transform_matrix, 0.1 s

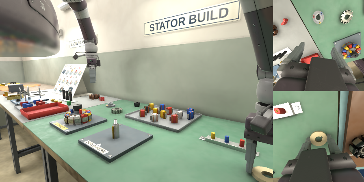R 559 -107 17, 0 0 -100, 46 -89 0, 56. L 264 656 170, 0 -1 -100, -15 -99 1, 94. Base. Camera 181 -310 259, 33 93 -17, 94 -34 -2
right matrix: 0.890 0.456 -0.003 0.559 0.456 -0.890 -0.002 -0.107 -0.004 0.000 -1.000 0.017; gripper: 0.056
left matrix: 0.989 -0.148 -0.005 0.264 -0.148 -0.989 -0.006 0.656 -0.004 0.006 -1.000 0.170; gripper: 0.094
base: 0.000 0.000 0.000

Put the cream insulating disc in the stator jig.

right matrix: 0.927 0.375 -0.004 0.554 0.375 -0.927 -0.003 -0.101 -0.004 0.001 -1.000 0.047; gripper: 0.048
